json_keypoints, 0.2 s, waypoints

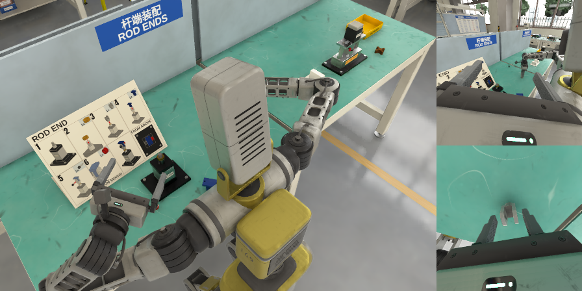R 394 -341 59, 0 0 -100, 61 -80 0, 54. L 185 203 457, 60 -80 -7, -79 -58 -20, 110. Base. Camera -299 364 1100, 50 -41 -76, -66 -75 -2
{"right": {"points": [394.1, -341.4, 179.4, 371.7, -311.9, 59.3, 416.6, -371.0, 59.4]}, "left": {"points": [113.2, 299.1, 465.8, 133.8, 165.9, 444.3, 236.6, 241.1, 470.5]}, "base": [0.0, 0.0, 0.000]}

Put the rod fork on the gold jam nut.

{"right": {"points": [394.1, -341.7, 159.7, 371.9, -312.1, 39.6, 416.8, -371.3, 39.7]}}
